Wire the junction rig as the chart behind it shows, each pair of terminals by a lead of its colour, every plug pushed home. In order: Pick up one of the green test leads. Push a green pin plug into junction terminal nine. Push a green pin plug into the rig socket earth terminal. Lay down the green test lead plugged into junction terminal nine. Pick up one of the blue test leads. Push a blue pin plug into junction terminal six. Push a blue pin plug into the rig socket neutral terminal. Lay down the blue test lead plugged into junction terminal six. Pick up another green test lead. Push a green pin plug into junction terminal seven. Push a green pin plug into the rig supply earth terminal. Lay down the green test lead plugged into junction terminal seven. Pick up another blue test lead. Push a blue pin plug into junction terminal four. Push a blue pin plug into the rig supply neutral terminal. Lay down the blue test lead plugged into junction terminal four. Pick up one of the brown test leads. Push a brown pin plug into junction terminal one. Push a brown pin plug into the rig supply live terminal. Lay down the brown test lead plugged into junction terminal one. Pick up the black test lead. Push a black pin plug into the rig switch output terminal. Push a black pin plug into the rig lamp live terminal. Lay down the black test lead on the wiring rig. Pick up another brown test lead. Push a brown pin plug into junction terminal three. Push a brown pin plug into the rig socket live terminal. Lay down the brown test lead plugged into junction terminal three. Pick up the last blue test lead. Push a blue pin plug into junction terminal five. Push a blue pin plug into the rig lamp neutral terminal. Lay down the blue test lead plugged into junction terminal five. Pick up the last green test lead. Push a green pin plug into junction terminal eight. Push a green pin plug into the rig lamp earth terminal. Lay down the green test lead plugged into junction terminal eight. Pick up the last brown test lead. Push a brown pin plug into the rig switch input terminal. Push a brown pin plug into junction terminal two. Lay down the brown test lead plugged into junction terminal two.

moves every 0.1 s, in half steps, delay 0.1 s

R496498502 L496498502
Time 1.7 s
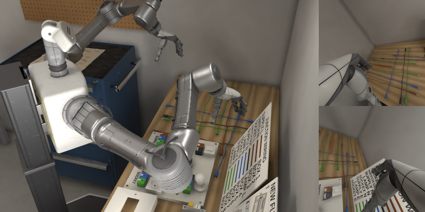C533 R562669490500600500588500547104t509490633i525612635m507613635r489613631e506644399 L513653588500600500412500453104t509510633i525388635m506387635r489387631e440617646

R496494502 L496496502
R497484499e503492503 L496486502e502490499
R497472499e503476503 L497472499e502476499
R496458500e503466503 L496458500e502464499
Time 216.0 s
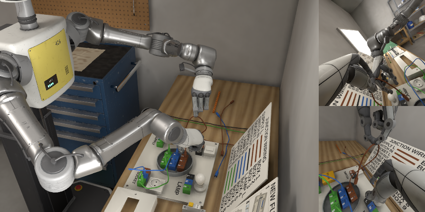C533 R525693473489593535596500529014t515529635i517572636m506547580r489543571e427651408 L534663483495594466514534593000t519454623i520442624m507451567r489454560e502642598

R495500515502502506500t500497500i500503500 Lt502484492
R494500531505502511500t500496500i500504500 Lt502484492
R490500548505500513500 Lt502484492
R487500556505500511500 Lt502484492
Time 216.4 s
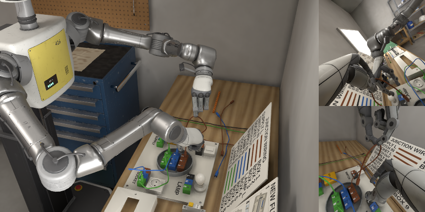C533 R524693477485592537596504528018t515526635i517575636m506547580r489543571e429651411 L534663483495594466514534593000t519454623i520442624m507451567r489454560e502642598

R487500547503500507500 Lt502484492
R489498531 Lt502484492
R493498514 Lt502484492
R495498504 Lt502484492
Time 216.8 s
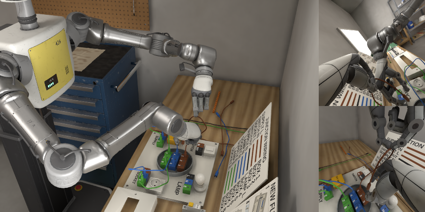C533 R522693486481590538596508528020t514525635i517576636m506547580r489543571e431652413 L534663483495594466514534593000t519454623i520442624m507451567r489454560e502642598

Lt502484492
Lt502484492
R498498501502500499500t501504500i500497500 Lt502484492
R500498500504500498500t501508500i499493500 Lt502484492
R503498501506500498500 Lt502484492
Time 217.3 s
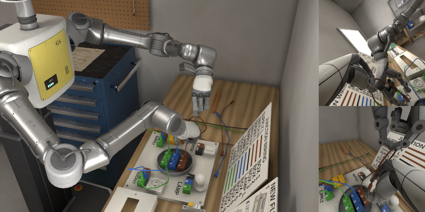C533 R522693486481590539596507529017t515527635i517574636m506547580r489543571e431653413 L534663483495594466514534593000t519454623i520442624m507451567r489454560e502642598

Rt501506500i500493500 Lt502484492
R498498501502500499500t501505500i501492500 Lt502484492
Rt501505500i501492500 Lt502484492
Rt501505500i501492500 Lt502484492
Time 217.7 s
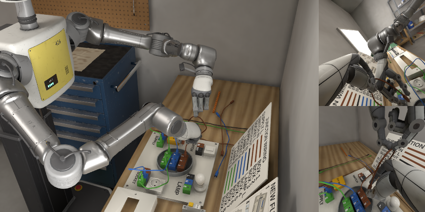C533 R523693486482589541596506529004t516536635i517565636m506547580r489543571e430653413 L534663483495594466514534593000t519454623i520442624m507451567r489454560e502642598

Rt501505500i501492500 Lt502484492
Rt501508497i502490496 Lt502484492
Rt502523491i504476489m501500497r500500497 Lt502484492
Rt505537482i507466480 Lt502484492
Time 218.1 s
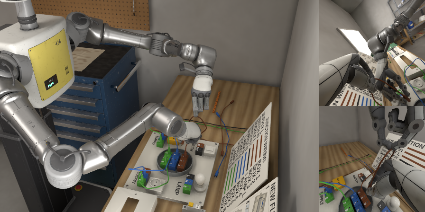C533 R523693486482589541596506529000t516537635i518560636m506547580r489543571e430653413 L534663483495594466514534593000t519454623i520442624m507451567r489454560e502642598

Rt505539480i506464478m500500497r500500497 Lt502484492
Rt505539480i505463478m500500497r500500497 Lt502484492
Rt505539480m500500497r500500497 Lt502484492
Rt505538480m500500497r500500497 Lt502484492
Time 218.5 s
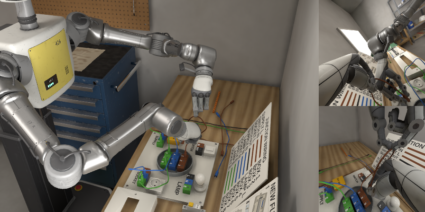C533 R523693486482589541596506529000t517539634i518560636m507547575r489544567e430653413 L534663483495594466514534593000t519454623i520442624m507451567r489454560e502642598

Rt505538481m500500497r500501497 Lt502484492
Rt505538481m500500497r500501497 Lt502484492
R497498503t505538481m500500497r500501497 L495498504t502484492
R492498517500502500500t505538481m500500497 L492500523t502484492
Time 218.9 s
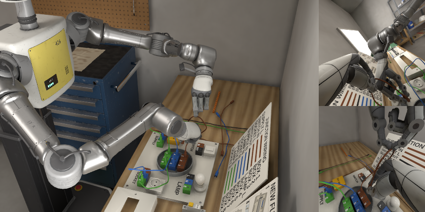C533 R523693486482589541596506529000t517539634i518560636m507547572r489544563e431653413 L534663483495594466514534593000t519454623i520442624m507451567r489454560e502642598

R486496534499504498500t505538481m500500497r500501498 L485506547t502484492
R479496559498506496500t505538481m500501498 L479510578t502484492
R474494576496508495500t505538481m500501498r500502499 L474514602t502484492
R471494584496510495500t505538481 L472516612t502484492
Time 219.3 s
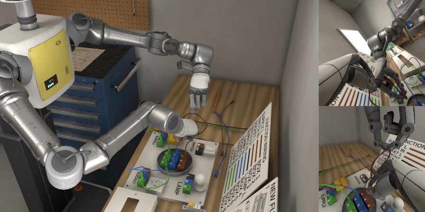C533 R520693494485590541597505526000t517539634i518560636m507548568r489546560e431657417 L531665494495594466514534593000t519454623i520442624m507451567r489454560e498645613

R470496582497510497500t505538481 L470518613500500500500t502484492
R469496581498510496500t505538481 L469518611t502484492
R471494580498510494500t505538481 L470518608t502484492
R471496580496510495500t505538481 L471518610t502484492
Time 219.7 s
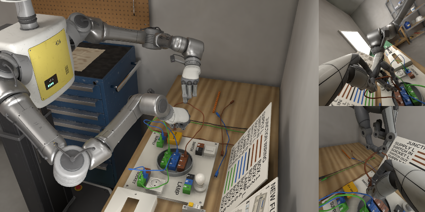C533 R515692511490591540598502518000t517539634i518560636m507549567r489547560e433664425 L525668518496594466514535593000t519454623i520442624m507451567r489454560e488646634

R471496580497508497500t505538481e523522553 L471518610t502484492e444484587
R470496582497508497500t506538481e522520556 L469518611t502484492e440480584
R471502580498510494500t506538481e517524560 L470524608t502484492e439482576
R473522568498510494500t506538481 L474544596t502484492e438494563
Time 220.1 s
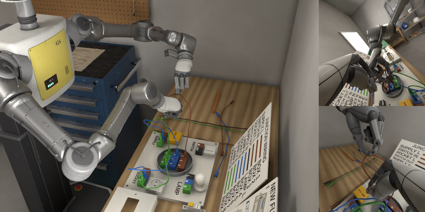C533 R510692528495593538599500511000t517539634i518560636m507549567r489547560e437669437 L520672541496594466514535593000t519454623i520442624m507451567r489454560e475642653

R479546552497510497500t506538481 L479564578t502484492e447508544
R488566529497508497500t506538481 L487578547t502484492e467526519
R493576509498506496500t506538481 L495582519t502484492
R496574500498506496500t506538481 L498576501t502484492
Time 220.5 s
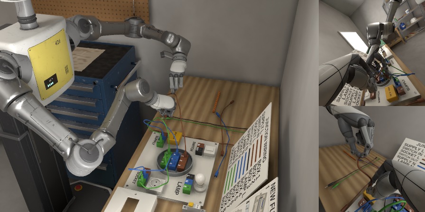C533 R507702538500594535600498505000t517539634i518560636m507549567r489547560e434677445 L517686555495594466514535593000t519454623i520442624m507451567r489454560e467646659

R497564497t506538481 L497562497t502484492
R496546500499504498500t506538481 L496544500t502484492
R496528500t505539480i508461477 L496528502t502484492
Rt505539480 Lt502484492
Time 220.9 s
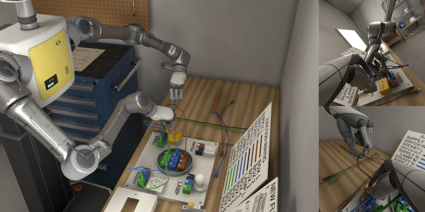C533 R507714538503594535600497502000t517539634i518560636m507549567r489547560e430683447 L517698555495594466514534593000t519454623i520442624m507451567r489454560e465651657

R497502499t505539480 Lt502484492
Rt505539480 Lt502484492
Rt505539480 L497498499t502484492
Rt505539480 L497498499t502484492
Rt505539480 Lt502484492
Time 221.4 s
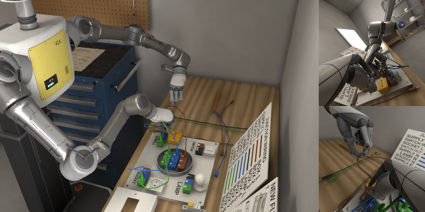C533 R506715538503594535600496502000t517539634i517560636m507549567r489547560e429683447 L517699555495594466514534593000t519454623i520442624m507451567r489454560e465652657

Rt505539480 L497498497t502484492
R498496496t505539480 Lt502484492
Rt505539480 Lt502484492
Rt505539480 Lt502484492
Rt505539480 Lt502484492
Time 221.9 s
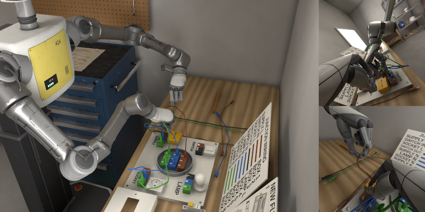C533 R507715538503594535600496502000t517539634i517560636m507549567r489547560e429683447 L516700555495594466514534593000t519454623i520442624m507451567r489454560e465652657

Rt505539480 Lt502484492
R497504499t505539480 Lt502484492
R497514499t505539480 Lt502484492
R496516500t505539480 Lt502484492
R492510501t505539480 Lt502484492
R490504502t505539480e503498501 Lt502484492
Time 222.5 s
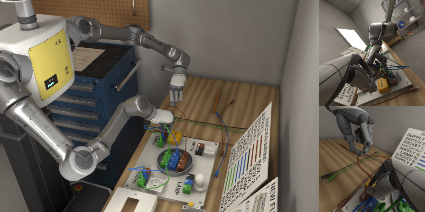C533 R506718538503594535600496502000t517539634i517560636m507549567r489547560e428684447 L516700555495594466514534593000t519454623i520442624m507451567r489454560e465652657

R490500502t505539480 Lt502484492
R494498501t505539480 Lt502484492
R496502500t505539480 Lt502484492
R497504499t505539480 Lt502484492
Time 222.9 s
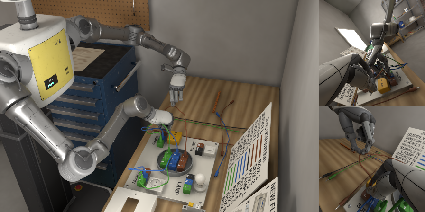C533 R505718538503594535600496502000t517539634i517560636m507549567r489547560e428684447 L516700555495594466514534593000t519454623i520442624m507451567r489454560e465652657

R497506499t505539480 Lt502484492
R497506499t505539480 Lt502484492
R497506499t505539480 Lt502484492
R497506499t505539480 Lt502484492
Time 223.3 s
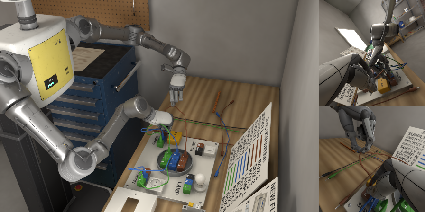C533 R505720538503594535600496502000t517539634i517560636m507549567r489547560e428685447 L516700555495594466514534593000t519454623i520442624m507451567r489454560e465652657

Rt505539481 Lt502484492
Rt505538481 L499498498t502484492
Rt505539480 Lt502484492
Rt505539480 Lt502484492
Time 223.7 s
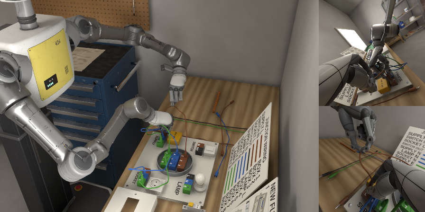C533 R505720538503594535600496502000t517539634i517560636m507549567r489547560e428685447 L517699555495594466514534593000t519454623i520442624m507451567r489454560e466652657

R497506499t506541478i509459475 Lt502484492
R495512498t506542477i509458474 Lt502484492
R495518498498500501500t506542477 Lt502484492
R495524498t506541478 Lt502484492
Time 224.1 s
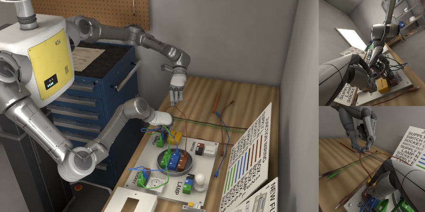C533 R505721538503594535600496502000t517540634i518560636m507549567r489547560e427685447 L517699555495594466514534593000t519454623i520442624m507451567r489454560e466652657

R493524499t506541478 Lt502484492
R492526497t505541478 Lt502484492
R495528498t505541478 Lt502484492
R495528498t505540478 Lt502484492
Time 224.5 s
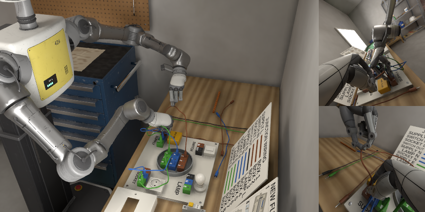C533 R505723538503594534600496502000t517541634i518562636m507549567r489547560e426686448 L516699555495594466514534593000t519454623i520442624m507451567r489454560e466652657

Rt505540478 Lt502484492
Rt505540478 Lt502484492
Rt505540478 Lt502484492
R496514500t504533484i507461480 Lt502484492
R497508499t503526489i506469486r500500499 Lt502484492
R499502498t502518494i504476491 Lt502484492
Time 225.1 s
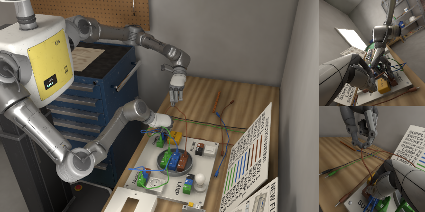C533 R505723538503594534600496502000t517541634i518562636m507548567r489547560e426686448 L516700555495594466514534593000t519454623i520442624m507451567r489454560e466652657

R499498498t501514495i503481493 Lt502484492
R499496498t501513496i503484495 Lt502484492
R497496499t501511497i502487496r500500501 Lt502484492
R497494499t501510497i502488496 Lt502484492
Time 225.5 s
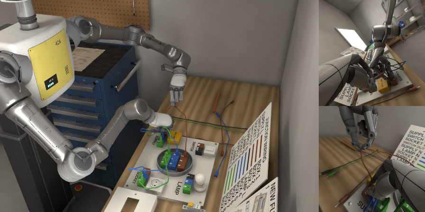C533 R505722538502594534600497502000t516538635i518561637m507548567r489547559e427686448 L517700555495594466514534593000t519454623i520442624m507451567r489454560e466652657

Rt501509498i501490497m500500501 Lt502484492
Rt501508498m500500502r500499502 Lt502484492
Rt501508498i501491497m500499503r500499503 Lt502484492
Rt501508498m500499503r500499503 Lt502484492
Rt501508498m500499503r500499502 Lt502484492
